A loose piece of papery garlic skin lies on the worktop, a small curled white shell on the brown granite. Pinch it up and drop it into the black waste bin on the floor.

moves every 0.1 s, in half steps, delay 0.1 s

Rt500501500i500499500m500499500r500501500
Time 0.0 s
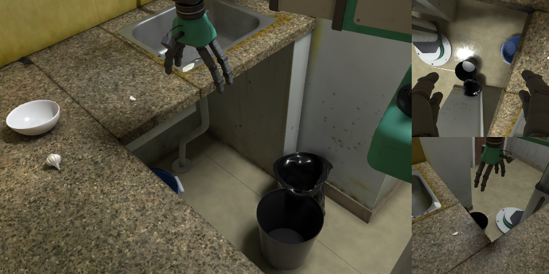C544 R487624431500600500418500558126t518426647i518574647m482574647r482426647e508562418

R495500504500496500500t500509500i500491500m500491500r500509500
R488500507500492500500t500512500i500488500m500488500r500512500
R479500512500486500500t500511500i500489500m500489500r500511500
R471500519500478500500t500507499i500490499m500490499r500510499
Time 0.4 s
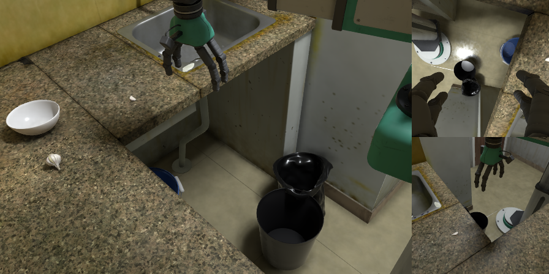C544 R485624433500600500416500554111t518437647i518563647m482563647r482437647e507562419

R462500524500472500500t500506500i500489500m500489500r500511500
R453500528501468502500t500505500i500489500m500489500r500511500
R450500531503466500500t500506500i500488500m500488500r500512500
R450500531502464499500t500507500i500489500m500489500r500511500
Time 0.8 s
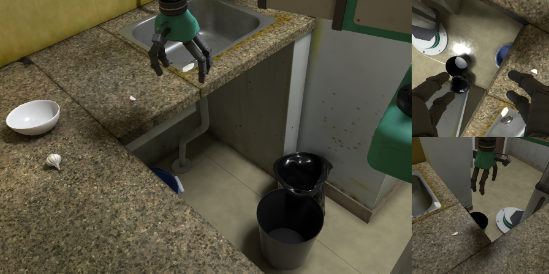C544 R475624439500600501405499531087t518445647i518549647m482549647r482451647e496562426

R450500531500464500500t500508500i500489500m500489500r500511500
R452500533501464502500t500509500i500488500m500488500r500512500
R452500533501464502500t500509500i500488500m500488500r500512500
R450500531500464500500t500509500i500488500m500488500r500512500
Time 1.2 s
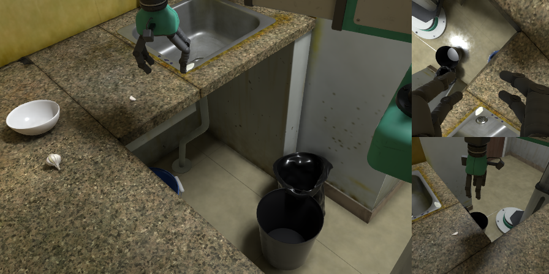C544 R465624445499600501400499507066t518455647i518536647m482536647r482464647e488562431

R450500531500466500500t500511500i500488500m500488500r500512500
R450500531501466502500t500512500i500494500m500494500r500506500
R450500531501464502500t500512500i500494500m500494500r500506500
R450500531501464502500t500512500i500496500m500496500r500504500
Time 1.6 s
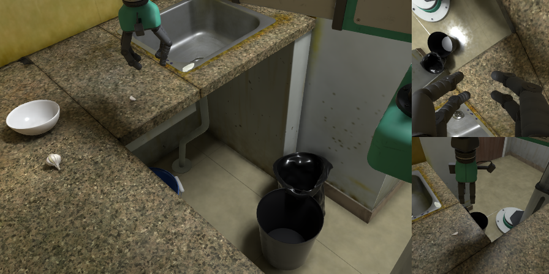C544 R454624452499600501402499480040t518469647i518525647m482525647r482475647e478562438

R450500531501464502500t500504499i500491498m500491498r500509498
R452500530501464502500t500511496i500480493m500480493r500520493
R450500531500464500500t500504499i500496499m500496499r500504499
R450500531500466500500t500509498i500492497m500492497r500508497
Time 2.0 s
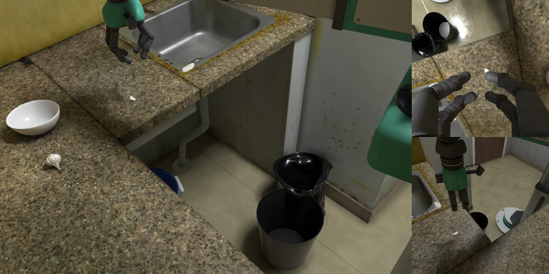C544 R443624459498600501411499454014t518480645i518511643m482511643r482489643e468562444

R453500528501468502500t500497502i500511503m500511503r500489503
R461500525501472502500t500497502r500491503
R471500519500478500500i500509503m500509503
R477500514500484500500r500496501
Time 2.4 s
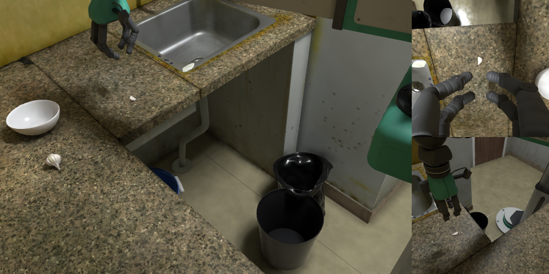C544 R434624465497600501424499435023t518480646i518519646m482519646r482481646e458562451

R486500509501490502500
hold
hold
hold
R500504500
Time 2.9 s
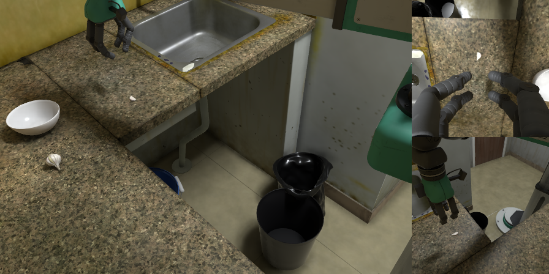C544 R432624467497600501429498430025t518479647i518521647m482521647r482479646e455562453

R500514500e498514501
R500528500e498528501
R500542500e498538501
R500554500e498544501
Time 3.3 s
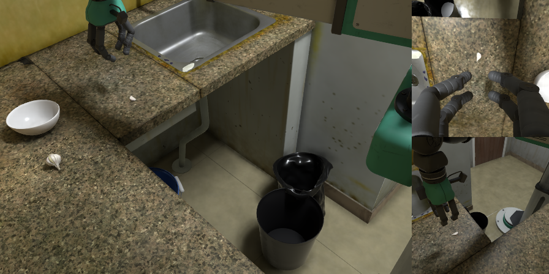C544 R432628467497600501428498430025t518479647i518521647m482521647r482479646e455568453

R500560500e498544501
R500556500e498544501
R500556500e498542501
R500556500e498542501
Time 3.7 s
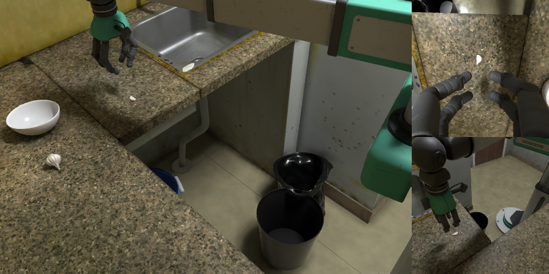C544 R432637467497600501428499430025t518479647i518521647m482521647r482479646e455575453

R500556500e498542501
R500556500e498544501
R500556500e498542501
R499556498e498544501
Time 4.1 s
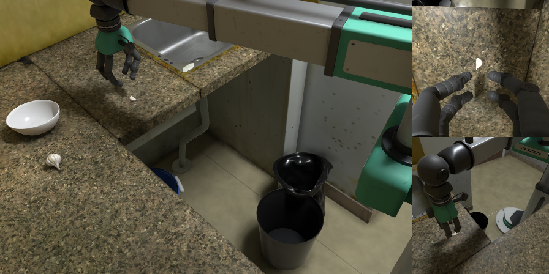C544 R432647467497600501428499430025t518479647i518521647m482521647r482479646e455585453

R499550498e498544501
R500538500e500538500
R500520500e501520502
hold
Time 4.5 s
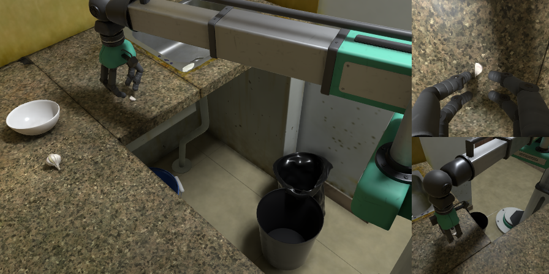C544 R432656467497600501428498430025t518479647i518521647m482521647r482479646e455595453

hold
hold
hold
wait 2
R500504500
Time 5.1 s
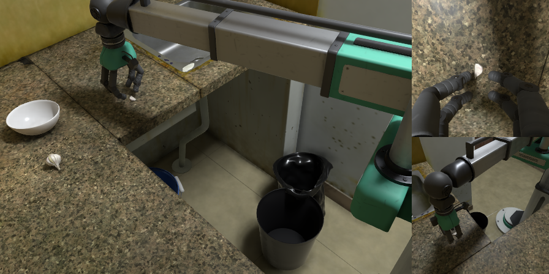C544 R432657467497600501428498430025t518479647i518521647m482521647r482479646e455595453

R500506500
R500506500
R500506500
R500508500
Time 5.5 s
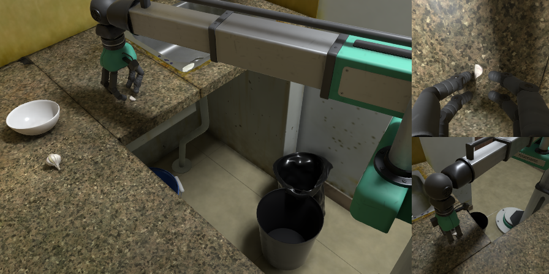C544 R432658467497600501428499430025t518479647i518521647m482521647r482479646e455596453

R500510500
R500510500
R500508500
R500508500
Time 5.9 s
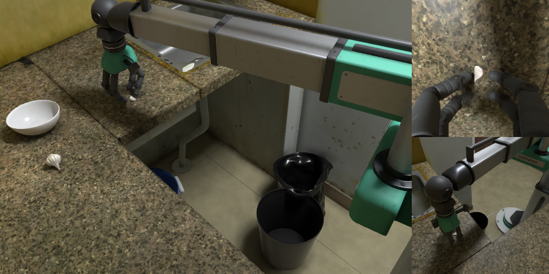C544 R432660467497600501428499430025t518479647i518521647m482521647r482479646e455598453

R500508500
R500500500t500499501e502498499
Ri500500501
Rt500498501
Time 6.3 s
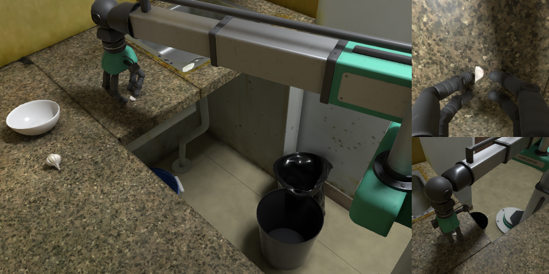C544 R432660467498600501428499430025t518480646i518521646m482521647r482479646e454599453

Rt500498501
hold
Rt500504500i500495500m500495500r500504500
hold
Rt500505500i500495500m500495500r500504500
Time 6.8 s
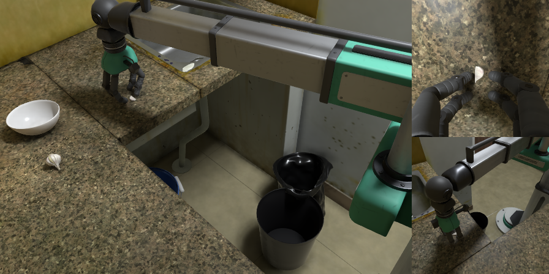C544 R432660467497600501428499430022t518481647i518519647m482518647r482481646e455599453

Rt500505500i500495500m500495500r500504500
Rt500505500i500495500m500495500r500504500
Rt500505500i500495500m500495500r500504500
Rt500506500i500495500m500495500r500504500
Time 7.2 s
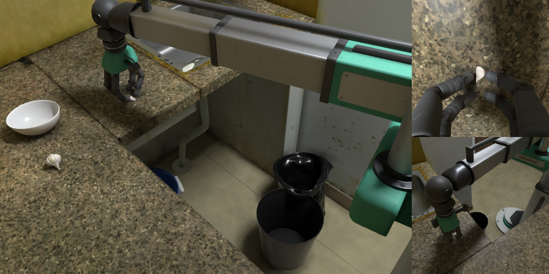C544 R432660467497600502429499430014t518484647i518514647m482513647r482485646e455599453

Ri500495500m500495500r500504500
R495502497t500506499i500495500m500495500r500504500
Rt500507499i500495500m500495500r500505500
Ri500495500r500505500
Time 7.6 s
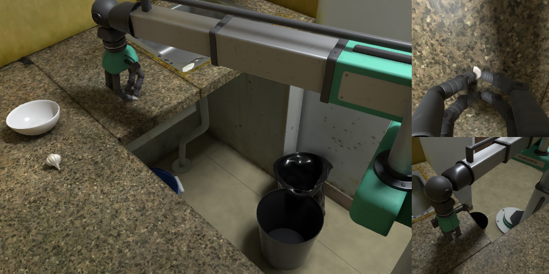C544 R432660467498600502429500430006t518486647i518509647m482508647r482490646e455599453

Rt500506500i500499500r500505500
Rt500506500
Rt500507499
Rt500504498i500495498m500495498r500504498
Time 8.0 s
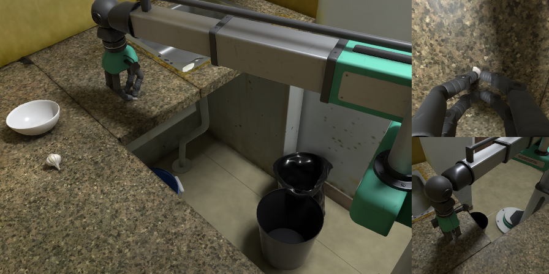C544 R432660467498600501429499430002t518490648i518508647m482506648r482493647e455599453

Rt500507497i500489496m500490496r500509496
hold
Ri500491496
Ri500493497m500491496
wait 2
R495500497
R495488497e503486497
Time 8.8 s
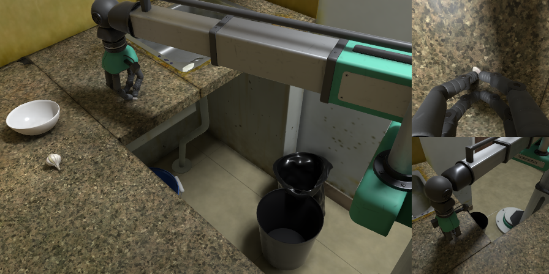C544 R432660467498600501429499430000t518489647i518505646m482505647r482493647e455599453

R496472498i500492497e503470497
R500458500e504460499
R500456500r500509496e502456499
R500466500e502466499
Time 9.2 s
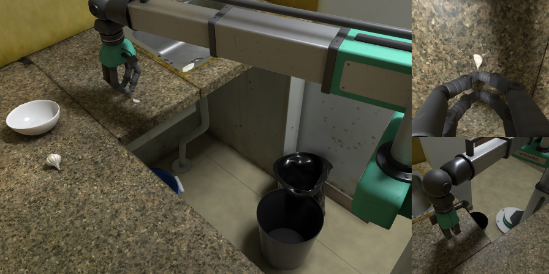C544 R432653467497600501428499430000t518492647i518504646m482505647r482493647e455593453

R500482500e500482500
hold
R500502500i500493497
hold
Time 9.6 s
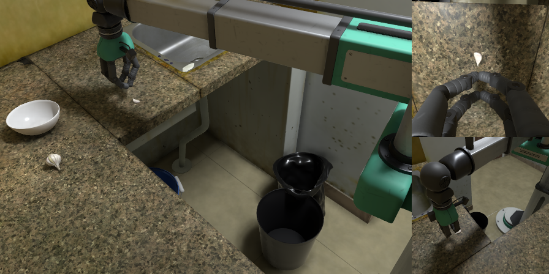C544 R432650467497600501428498430000t518492647i518504646m482505647r482493647e455588453

Rt500503498i500496498m500494497r500506497
hold
R502500499500496500500t500500499i500500499m500499498r500501498
R502500496500492500500t500493500i500510501m500509500r500492500
R503500495500488500500t500488500i500516501m500515500r500486500
R504500492500482500500t500489500i500516501m500515500r500486500
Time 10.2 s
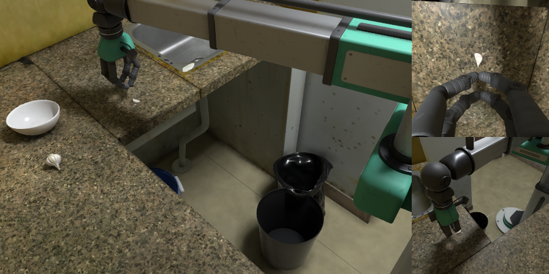C544 R432650466496600501431498427005t518488646i518509646m482509647r482490646e456589452

R507500489500478500500i500510500r500491500
R507500486500474500500m500504500
R507500489500476500500i500501500
R505502491499480498500r500501500
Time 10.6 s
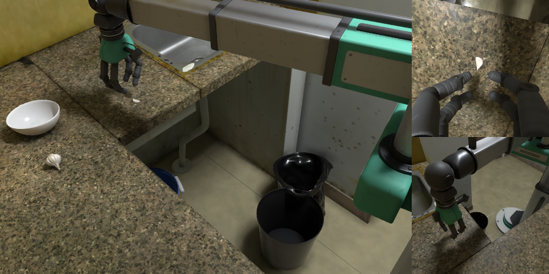C544 R433650464496600501445498416026t518479646i518521647m482521647r482479646e457589450

R504502492499486498500r500501500
R503500495500490500500
R503498497500494500500
hold
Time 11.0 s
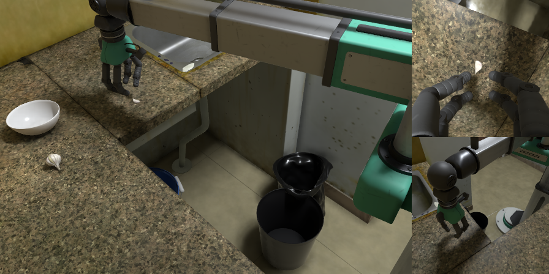C544 R434650462497600500454498411026t518479646i518521647m482521647r482479646e458589449

hold
hold
R500504500
R500516500e500516497
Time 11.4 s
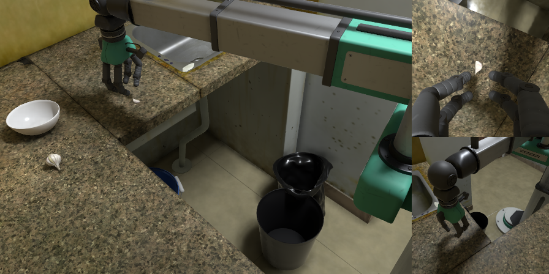C544 R434650462497600500454498411026t518479646i518521647m482521647r482479646e458589449

R500530500e500530497
R500534500e500532500
R500524500e500524500
hold
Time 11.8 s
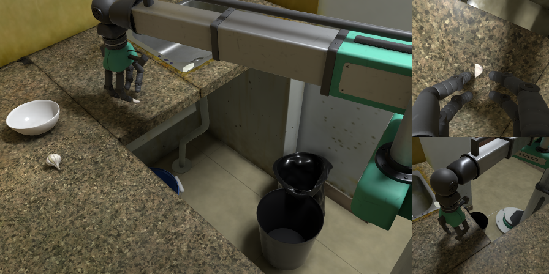C544 R434656462497600500454498411026t518479646i518521647m482521647r482479646e458594449

hold
hold
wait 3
R500502500
R500504500
